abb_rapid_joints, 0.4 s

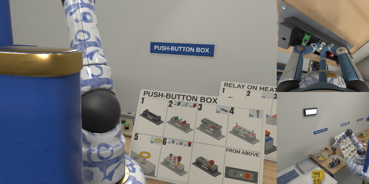R joints -43 29 -19 124 11 33 116, 380 145 44, -5 -9 -99, -16 -98 9, 7, tips 0 -17 146, 5 5 145, -8 5 145. Torso joints 582. Base. Camera -471 -244 468, 94 25 -23, 26 -96 3
MoveAbsJ [-42.6,29.1,-18.5,124.3,10.7,33.3,115.7], vmax, fine, tool0;
g_MoveTo 6.8;
Set_thumb [0.0,-16.9,146.3];
Set_index [5.4,5.4,145.1];
Set_middle [-8.3,5.0,144.6];
Set_torso [581.7];
Set_base [0.0,0.0,0.0];

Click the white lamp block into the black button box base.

MoveAbsJ [-42.4,29.6,-18.4,124.0,10.8,33.1,115.6], vmax, fine, tool0;
g_MoveTo 0.0;
Set_thumb [1.0,1.5,136.7];
Set_index [-0.3,-8.9,138.2];
Set_middle [-6.0,-5.1,140.8];
Set_base [0.1,0.1,0.0];
